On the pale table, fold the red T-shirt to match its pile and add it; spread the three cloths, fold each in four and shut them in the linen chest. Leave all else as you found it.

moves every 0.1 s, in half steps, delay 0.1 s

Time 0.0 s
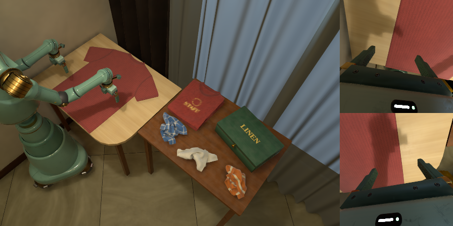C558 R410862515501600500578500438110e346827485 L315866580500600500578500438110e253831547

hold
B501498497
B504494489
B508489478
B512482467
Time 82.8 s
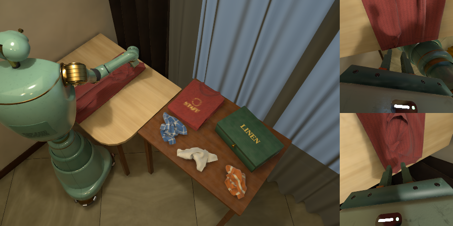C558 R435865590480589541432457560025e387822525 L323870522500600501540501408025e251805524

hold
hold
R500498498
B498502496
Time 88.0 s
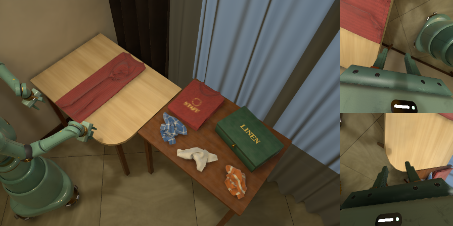C558 R389866451523590538531456584047e312837404 L297868504513598517447521418047e233797535

R473500521e497506476 L501498528
Re516506465 L502498504502500498500
R488502509502506502505e503502480 L506498510504502498505
R459502530502514504500e474500505 L508498534508506496500
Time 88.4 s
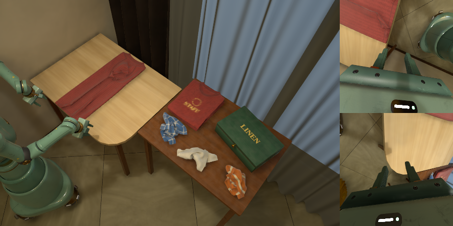C558 R383866455525590536537457582052e310838400 L299868510515597520445525420052e231796536

R452500536502514504500e474502505 L504498542508506494500
R475498521e501502486 L501500522
R496500502e523502471
R492502504500504502505e513502479 L506498504504502498505
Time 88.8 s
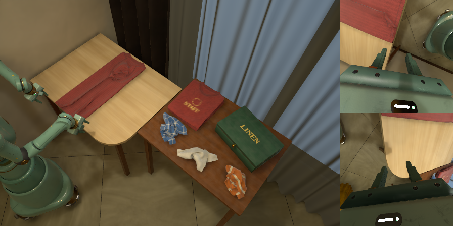C558 R377866461526590535543457579052e307838399 L299868516519596522444529423052e229795537

R465504526502512504500e480500507 L507498524508506496500
R444502543502518504505e463498522 L508498540512508493504
R440502547500522504500e473500515 L510498538512508491500
R454504536500518504500e494500500 L511498524510508494500
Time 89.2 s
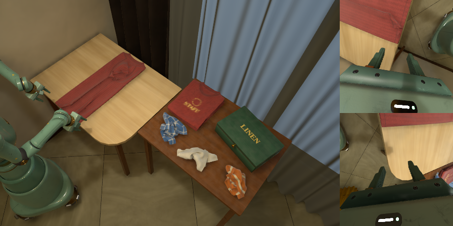C558 R367867468527590533554457573062e304838400 L301868522524593528441537428061e227795538

R479504517e517502483 L506498510
Re531502475 L502498502
R492500506504502500500e521502479 L502500502504500496503
R473502523508506496503e482502497 L508500510510502492500
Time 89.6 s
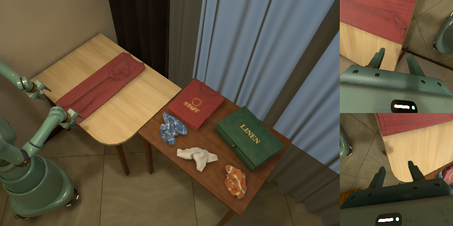C558 R364867471528590532557457570062e307839397 L302868523526592530440540430064e227795538

R458508540512506491500e454500506 L513504513515504487500
R456516548517504485500e460500494 L517514515519502483500
R462526550521502483500e475502479 L521524511521500481500
R466534552523500481500e483502479 L524534505523500481500
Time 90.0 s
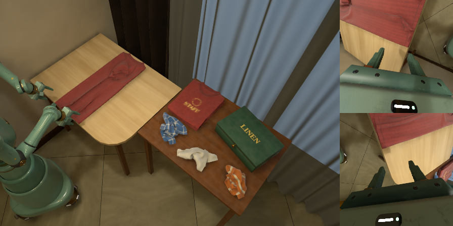C558 R356870479536584540556446563065e301839396 L305870526536584540444554437064e226797537

R468540552523500479500e483500487 L526540499523500479500
R472544553523500479500e490500492 L526544495523500479500
R474542547521498481500e500500498 L524544491521500481500
R482532535517498485500e504500502 L522534489515500485500
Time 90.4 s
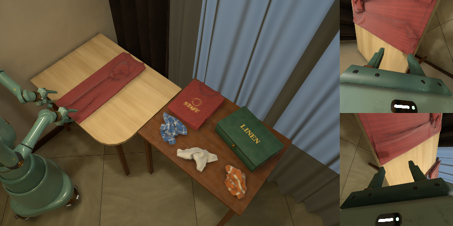C558 R350879491548571552547429553065e298839394 L311879526547571553453571447064e229807530

R489520521512500491500 L516522489510500490500
R496508508
R498502502
hold
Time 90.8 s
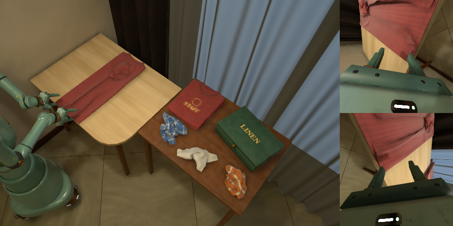C558 R348883495551564557543423548065e298839395 L314883525551564557458577452064e231812525

L500500500
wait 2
R500500498 L500500500
hold
R502500498
hold
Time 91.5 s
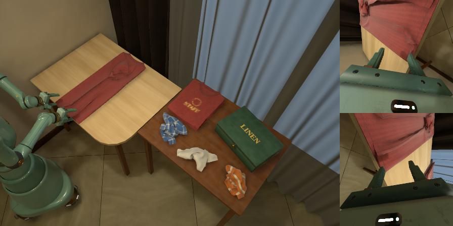C558 R348883495551564557543424548065e298839395 L314883525551564557458577451064e231812525

L500500500
hold
R498508498e502508498 L500508498e477534485
R498524498e502524498 L500524498e452576464
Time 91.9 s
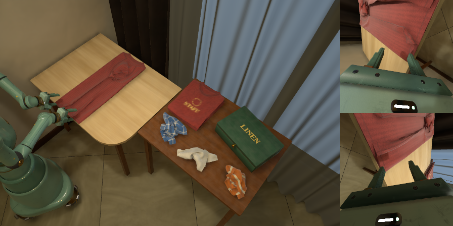C558 R348884495551564557543424548065e298839395 L314884525551564557458576451064e230815524

R500540498e500538500 L498540500e446600450
R500548500e500544500 L498548502e451602444
R500548500e500544500 L500548500e461596442
R500538500e500542500 L500538500e467586443
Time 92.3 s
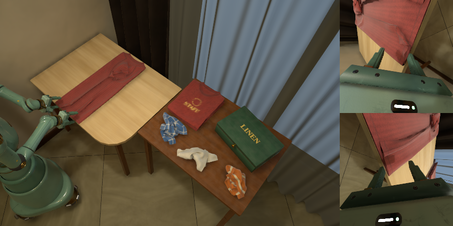C558 R348894495551565557543424548065e298848395 L314894525551565557457576451064e220835513

R500524500e500538498 L498524500e471576443
Re500520498 Le480548449
L498500502502500500500
L500498500
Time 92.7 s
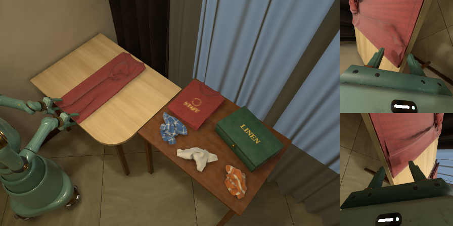C558 R348896495551564557543423548065e298853394 L314897525551565557457576451064e216846503

hold
hold
R500504500500498500503 L500504498500500500503
R498506498500498500508 L500506498500500500509
R498512498 L498512496
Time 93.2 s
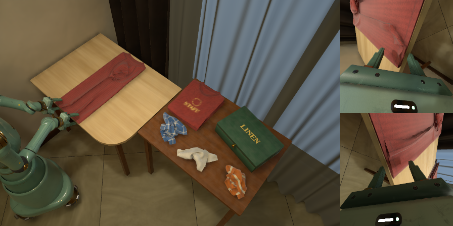C558 R348897495551564557543424548073e298853394 L314897525551564557457576452073e216846503

R498518498500500500505e508500500 L498518496500500500505
R500520500e510500500 L500520498
R502522500e504500504 L502520500
R504524504e502500508 L504524504
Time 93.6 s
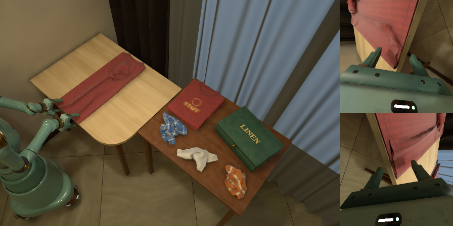C558 R347900494551564557542423548078e299853394 L314900525551564557457576452078e216846502

R504522508e505500512 L506524508
R506518508 L506520506
R504516504 L504514504
R502508502 L502508502
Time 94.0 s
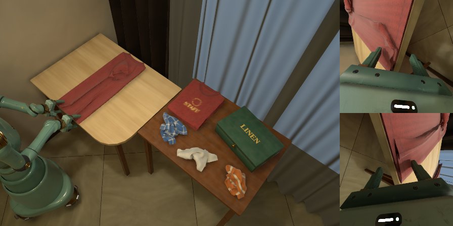C558 R349905496551564557543424548078e300853397 L315905526551564557457577452078e219847502

hold
hold
hold
R500502500 L498500500
R500504500500500498500 L498502500
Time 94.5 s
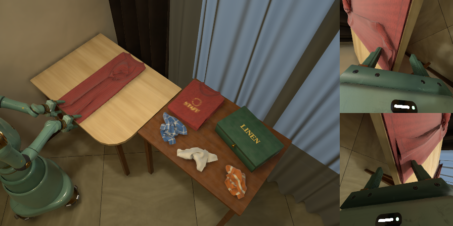C558 R349907496551564557543424548078e301853397 L315907526551564557457576452078e220846502

L498504500502500498500
R498504500 L500504500
R498504500 L500504500
R500504500e510500498 L500504500
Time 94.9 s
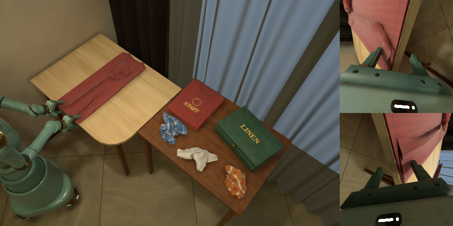C558 R349908496551564557542423548078e300853398 L315907526551563558458577452078e220847502

Re512500495
R500502498
hold
hold
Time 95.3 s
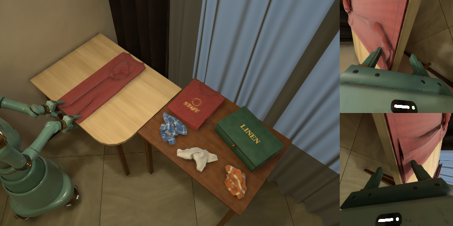C558 R349908496551564558542423548078e301853397 L315908526551563558458577453078e220847501

L498502500
R500504498500502502500 L498504498498502502500
hold
R500506498 L500504500
R500506498498500502500
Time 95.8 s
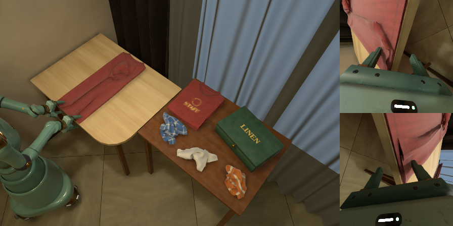C558 R349908496551564558542423547079e301853398 L315908526551564557457577453079e220846502

hold
hold
R498504494 L496504496
R496504490 L494504492
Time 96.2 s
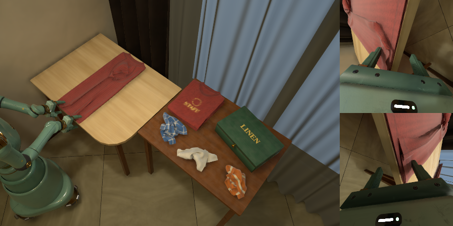C558 R349908496551564558542423547079e301853397 L315908526552564557457577453079e219847502

R491504486 L489504488
R487504485 L485504485
R485504483 L483502483
R485504483 L485502483
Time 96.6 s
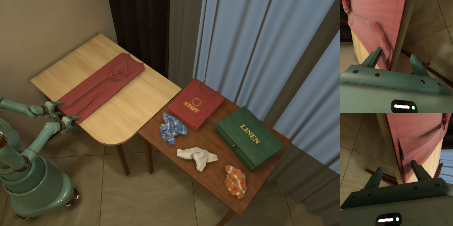C558 R347908494551564558542423548079e300853395 L313908524552564557457577453079e218847501

R485504483 L485504483
R485504483 L485502485
R487504485 L487502487
R491504488 L492504490
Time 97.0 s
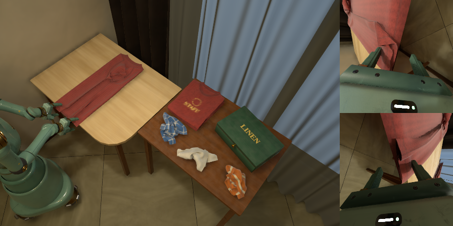C558 R344908491551564558543423548079e297853392 L310908521552564557457577453079e215848499

R496504494 L496504494
hold
hold
hold
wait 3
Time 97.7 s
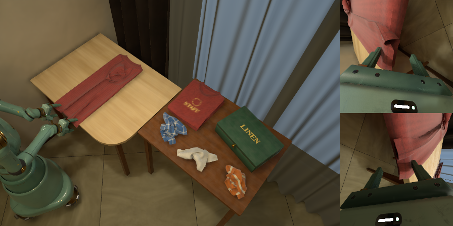C558 R343908490551564558542423548079e296853391 L309908520552564557457577453079e214848499

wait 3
R502502502500500500497 L502498502498500500497
R506498506502500498492 L506494508500498498500
R511494512504502496500 L513492513504498496495
R515492517504500496490 L517486519506500494486
R519488521506500496500 L517486519506500496500
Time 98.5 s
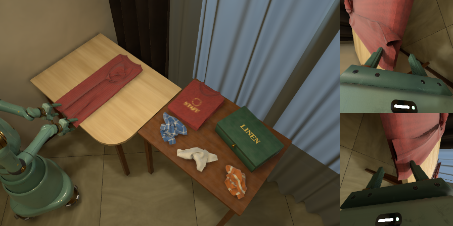C558 R345906492553561559540420545062e296853393 L311907522553561559460579454062e215848499

R515488517504500496486 L515488517504500496486
R506486508502500498500 L506486508502500498500
R498490498500500500486 L498488498502500500486
R494488494 L494488494
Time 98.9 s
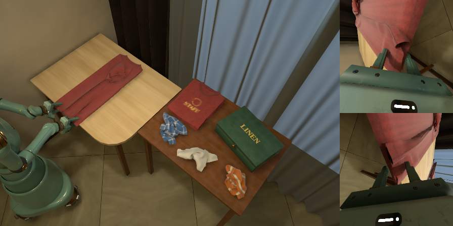C558 R347904494554558561539419543047e297853394 L313904525554559560461581456048e216847500

R494492492500500500490 L494490494500500500490
R494494492 L494492492
R494494492500500500490 L496494494500500500490
R496494494500500500490 L496494494500500500490
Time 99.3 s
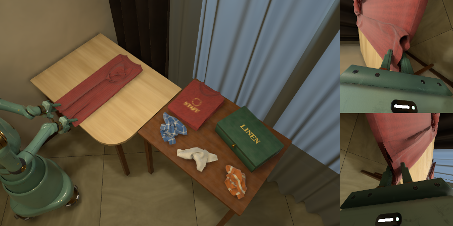C558 R346902493555558561538418543015e295853392 L312902523554559560461581456015e214848500

R496498494500500500493e506500492 L494496494500500500493
R496500494500500500493e504500492 L494500494
R496506492498500502497 L496504494500500500497
hold
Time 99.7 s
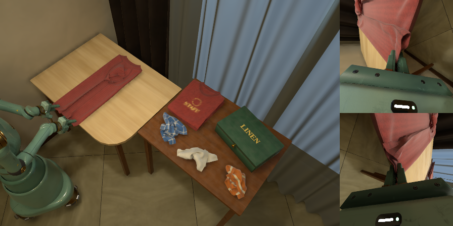C558 R345901492555557561538418543006e296853390 L311901522554558561462581456007e213848499

hold
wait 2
R498506498 L498504498
hold
hold
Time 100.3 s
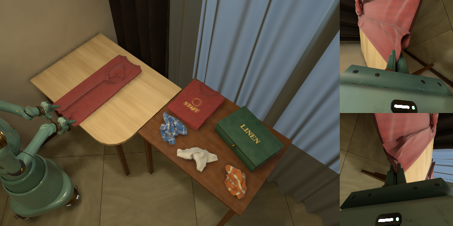C558 R345901491554558561538418543006e296853390 L311901522554558561462582457007e213848499

hold
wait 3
R498498496498500502500 L498496496496500502500
R496488492496500504500 L494488492494500504500
R491474488492500506500 L489474486492500506500
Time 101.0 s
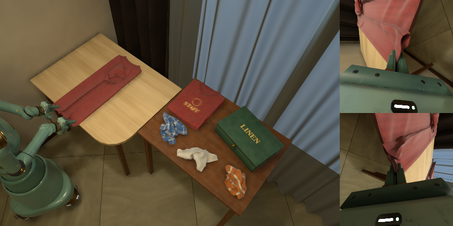C558 R344901491554559560539419544006e295853389 L310900521554559560461581455006e212848499

R487462485490500508500 L485466483490500508500
R485462483487500513500 L483464481487498513500
R481464481483500517500 L483464481483498517500e498500500
R481464479479500519500 L483466477479500519500e502500500
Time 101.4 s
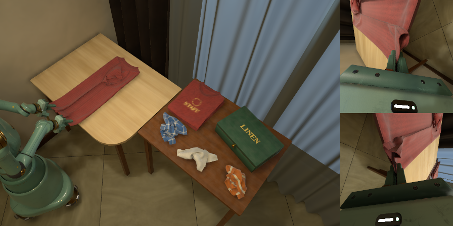C558 R341892487548569554546428552005e297853386 L306892517547570553454571447006e209848499

R481466479477500519500 L481466477477500521500
R479466477475500521500 L479466475477500521500
R479468475475502521500 L479468475477500521500
R477468475477502521500 L479468475477500521500
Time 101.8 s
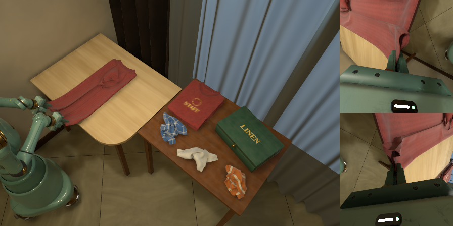C558 R337886482538582543554443562005e298853389 L302886512538583542446557438006e210848497

R477470477477500521500e525500527 L479470475477500521500
R481476481481500517500 L483476479481500517500
R489484486487500513500 L489484486489498513500
R494492492 L494492492494498506500
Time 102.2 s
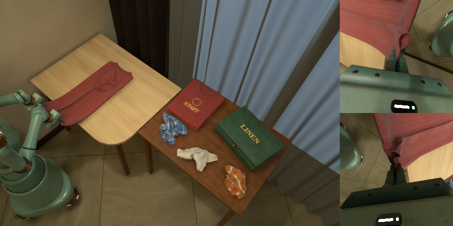C558 R332880477526592529561461569005e303853394 L298880507525592529439538431006e215850490

hold
hold
L500500500500500502500
hold
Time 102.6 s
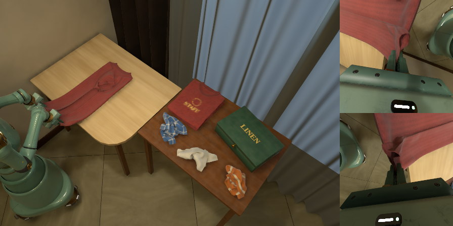C558 R332880477525593528562462569005e303853394 L298880507524593528439537430006e216851490

hold
hold
R500496500 L498498500
R500488500e502492502 L498490500e500492496
R500478500e502478502 L500476500e500480492
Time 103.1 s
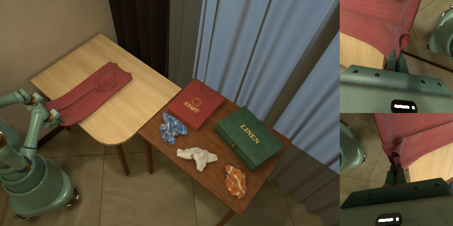C558 R332880477525593528562462569005e303852395 L298880507524593528439537430006e216850489

R500466498e500464502 L500464500e499466488
R500456498e500458502 L500456498e501460486
R498446500e502456504 L500448498e503460482
R500448500e502456504 L500448500e503460484
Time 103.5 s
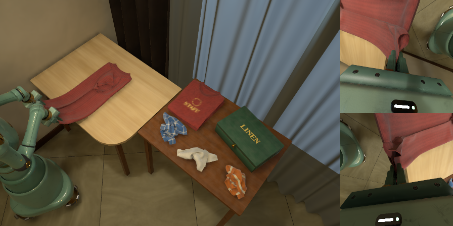C558 R332871477525593528562462569005e303844395 L298871507524593528439537430006e216842486

R500456500e500458502 L500454500e502458490
R500460498e500458500 L500460498500500500500e500458492
R498458498e500458500 L500458498e500458492
R498458498e500458500 L498458500e500460492
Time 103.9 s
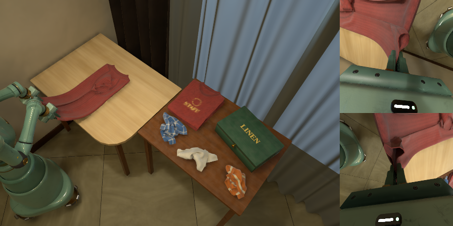C558 R332861477525593528562462569005e303835395 L298861507524593528439537430006e217833484

R500456500e500458502 L498456500e500460492
R500458500e500458502 L500458500e502460494
R500458500e500458502 L500458500e502458494
R500462500e498458500 L500460500e500458494
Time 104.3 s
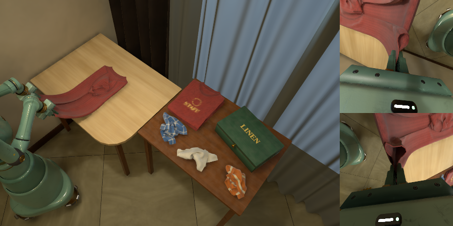C558 R332852477525593528562462569005e303826395 L298852507524593528439537430006e217824483

R500460500e498458500 L500460498e502458492
R498460498e500458500 L500460498e502458492
R498458498e500458500 L500458500e502460492
R500460498e500458500 L498460500e502460492
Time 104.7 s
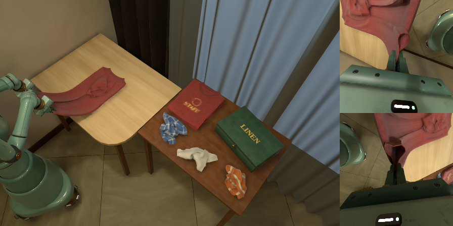C558 R332845477525593528562462569005e303819395 L298844507524593528439537430006e217818482

R500466500e498458500 L498468500e498460492
R500480500e496466498 L500478498e498466492
Re496484500 Le500484494
hold
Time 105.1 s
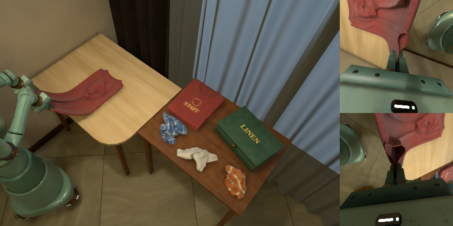C558 R332838477525593528562462569005e302810394 L298837507524593528439537430006e217809480

hold
R500496500
hold
hold
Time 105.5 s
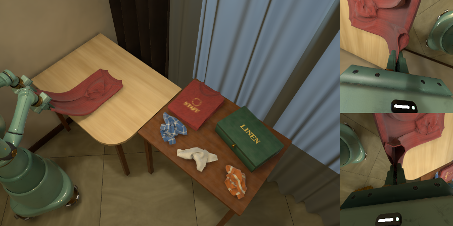C558 R332838477525593528562462569005e302810394 L298838507524593528439537430006e217809480

hold
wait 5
Le495494526
Le489486563
Le488478583
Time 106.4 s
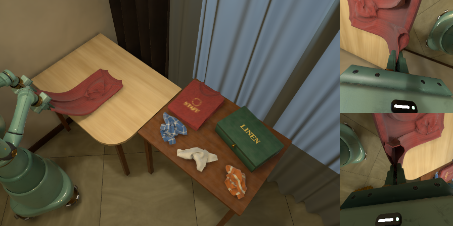C558 R332838477525593528562462569005e302810394 L298837507525593528439537430006e216808486

Le492472588
Le496466586
Le502460584
R500498498498500502500 Le506454580
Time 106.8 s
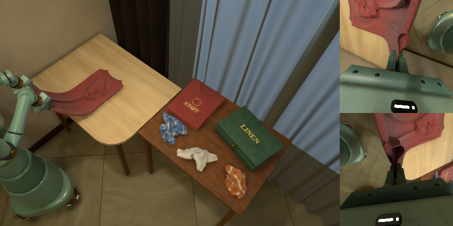C558 R332838477525593528562462569005e302810394 L298837507524593528439538430006e215803500

R494498494496500504500 L494500496494500502500e507466556
R487498487492500506500 L487500489490502506500e503486522
R479498477486500511500 L479498475487502513500e502498500
R470498465483500517500 L470498465481500517500e502502494
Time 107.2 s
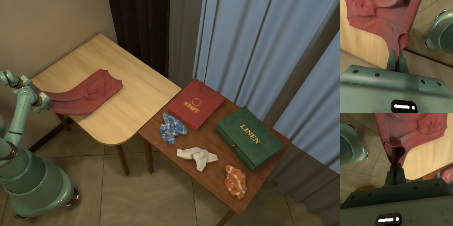C558 R331838476523594526563466570005e303810395 L297838506523594525438534429006e215796511

R466498462479500519500 L466498462479500517500
R466498462477500519500 L466498462479502519500
R470498467481500517500 L470498467481500517500
R477498475485500515500 L479500475487500513500
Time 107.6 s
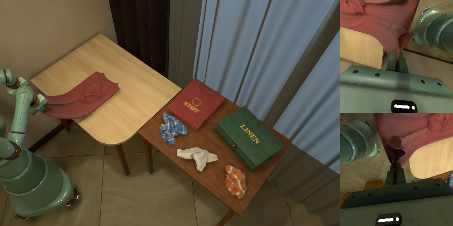C558 R323837467509599510566486574005e310809394 L289837497509599510434513426006e215797510

R487498485 L487500487492500508500
R496500494496500504500
R498500498
hold
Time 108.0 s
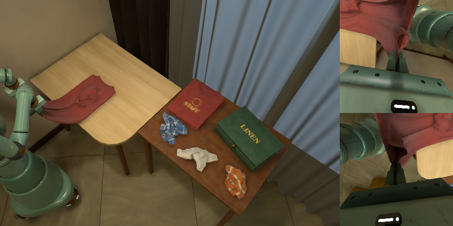C558 R321837465504600505567494574005e313809394 L287837495504600505434507425006e216797511

hold
L500498498
B503500500
B507500500
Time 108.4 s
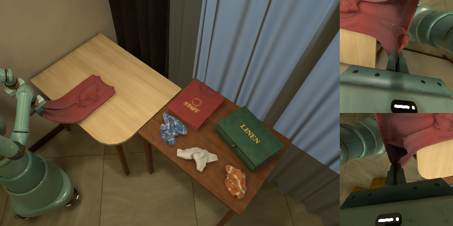C558 R321837464504600505567494574005e313809394 L287837495504600505434507425006e216797511

B511500500
B514500500
B517500500
B521500500
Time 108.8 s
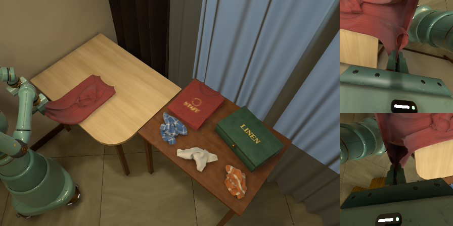C558 R324837468504600505567494574005e317809399 L290837499504600505434507425006e220797515

B524500500
B526501500
B528501500
B531500500
